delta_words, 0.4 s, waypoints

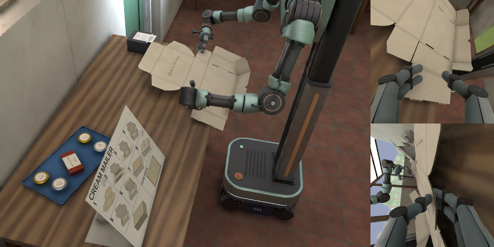R 145 1094 1682, -17 37 -91, -20 89 40, 0, tips 0 -7 145, 12 7 146, -12 6 146. L 128 1072 1237, 31 69 66, 94 -34 -9, 36, tips 0 27 146, 12 -26 147, -12 -26 146. Base. Camera 1944, 3 70 72, 100 -5 0

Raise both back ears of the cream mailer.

R right 0 tipaway 0 open 1t500524486i500481489m500480490 L left 60 down 10 away 20 ccw 22 tipright 27 open 1t500500500i500500500m500499500 B500500500
